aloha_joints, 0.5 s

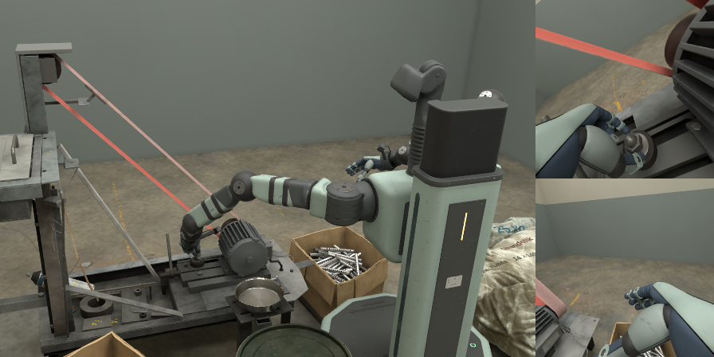R joints 142 33 37 135 9 27 18, 453 -18 344, 7 76 -65, 99 -10 -1, 81, tips 13 -10 103, 18 89 104, 3 90 105, -11 90 102. L joints 93 43 -17 53 -42 -3 -2, 535 521 64, 8 -28 -96, -97 -26 -1, 19, tips 12 -18 104, 13 -62 105, 5 -37 61, -9 -34 54. Torso joints 269. Camera -1194 868 1130, 87 -30 -40, -32 -95 3
[1.625, 0.746, -0.298, 0.927, -0.740, -0.053, -0.036, 0.23, 0.012, -0.018, 0.104, 0.013, -0.062, 0.105, 0.005, -0.037, 0.061, -0.009, -0.034, 0.054, 2.480, 0.576, 0.645, 2.355, 0.159, 0.465, 0.320, 1.00, 0.013, -0.010, 0.103, 0.018, 0.089, 0.104, 0.003, 0.090, 0.105, -0.011, 0.090, 0.102, 0.269]

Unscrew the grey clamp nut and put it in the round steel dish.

[1.284, 0.797, -0.059, 0.316, -0.985, -0.458, -0.504, 0.24, 0.013, -0.018, 0.104, 0.012, -0.062, 0.105, 0.005, -0.037, 0.062, -0.009, -0.033, 0.055, 2.480, 0.577, 0.645, 2.356, 0.159, 0.466, 0.319, 1.00, 0.013, -0.010, 0.103, 0.018, 0.089, 0.104, 0.003, 0.090, 0.105, -0.011, 0.090, 0.102, 0.270]
